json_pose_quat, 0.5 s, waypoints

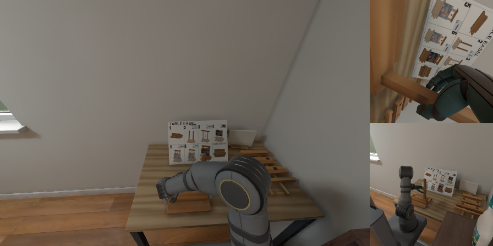R 397 51 154, -2 -90 -43, 100 3 -9, 30, tips 12 18 104, 18 61 105, 3 61 105. Base. Camera 29 154 714, 84 -5 -53, -5 -100 0
{"arm": {"position": [0.397, 0.051, 0.154], "rotation": [0.353, 0.573, 0.623, -0.397], "gripper": 0.030, "thumb": [0.012, 0.018, 0.104], "index": [0.018, 0.061, 0.105], "middle": [0.003, 0.061, 0.105]}, "base": [0.000, 0.000, 0.000]}

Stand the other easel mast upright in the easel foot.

{"arm": {"position": [0.402, 0.091, 0.169], "rotation": [0.348, 0.576, 0.627, -0.393], "gripper": 0.031, "index": [0.018, 0.062, 0.105]}}
